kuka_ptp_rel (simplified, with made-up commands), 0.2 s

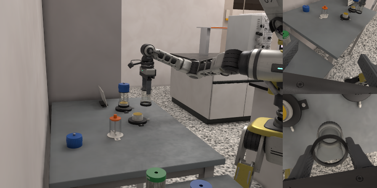R joints -62 51 88 97 -106 112 1, 110 -636 126, -1 -1 -100, -58 -81 1, 57. L joints 62 51 -44 110 124 -64 134, 405 67 278, -4 -92 -38, -100 7 -7, 110. Torso joints 409. Camera 1203 148 452, -78 -58 -25, -60 80 2

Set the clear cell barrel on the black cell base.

R: PTP_REL {A1 1.03, A2 5.41, A3 -2.53, A4 1.45, A5 2.21, A6 0.17, A7 1.14}
R: GRIP(52.1)
L: PTP_REL {A1 -0.02, A2 0.00, A3 0.00, A4 -0.05, A5 0.02, A6 -0.02, A7 -0.04}
